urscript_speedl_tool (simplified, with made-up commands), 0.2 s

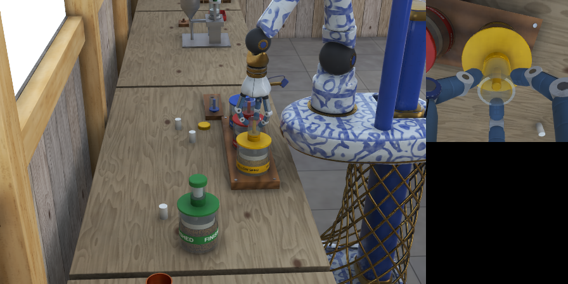R 128 771 1591, -1 100 0, -27 0 -96, 35, tips 0 -27 146, 22 12 146, -22 12 146. Base. Camera 1749, 0 47 88, 100 0 0

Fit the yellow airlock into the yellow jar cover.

speedl(in_tool([0.000, 0.000, 0.008, 0.00, 0.00, 0.00]), a=5)
rq_move(187)
set_thumb([0.000, -0.035, 0.010])
set_index([0.029, 0.027, 0.011])
set_middle([-0.028, 0.020, 0.008])
set_base([0.000, 0.000, 0.00])
